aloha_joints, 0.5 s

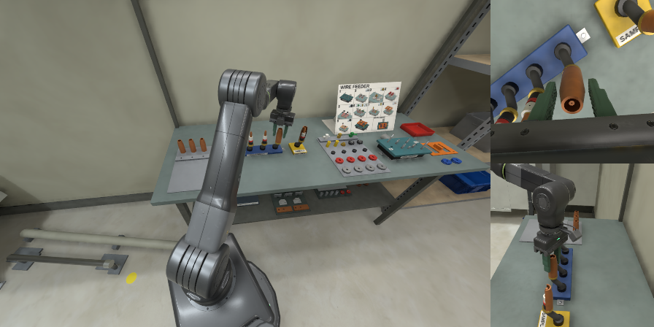R joints 50 52 47 0 81 2, 436 -546 127, 0 0 -100, -79 -61 0, 42. Torso joints 431. Base. Camera -98 -43 620, 62 -35 -70, -49 -87 0
[0.869, 0.913, 0.817, 0.000, 1.410, 0.042, 0.38, 0.431, 0.000, 0.000, 0.000]

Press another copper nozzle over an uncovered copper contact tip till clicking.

[0.868, 0.907, 0.791, 0.001, 1.445, 0.043, 0.37, 0.431, 0.000, 0.000, 0.000]
